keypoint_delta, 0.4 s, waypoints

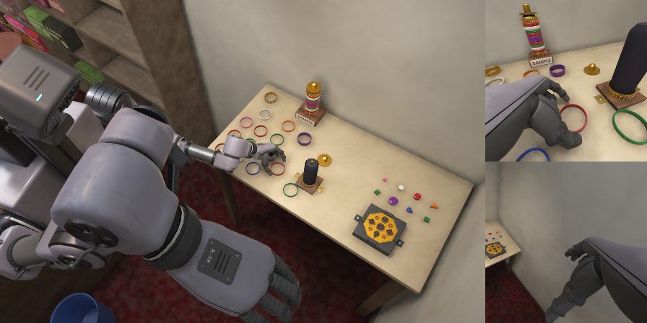R -37 458 107, 0 100 0, 94 0 -34, 96, tips 15 -12 123, 26 105 124, 5 106 125, -16 106 122, -40 102 103. L 22 1203 705, 36 87 -34, -62 -4 -78, 44, tips 15 -6 125, 24 -86 126, 5 -44 74, -11 -40 66, -27 -37 59. Base. Camera 1222, -8 85 52, 100 9 0

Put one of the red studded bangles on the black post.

R500500500 L500508500t500500500i500500500m500500500r500500499l500500500 B500500500
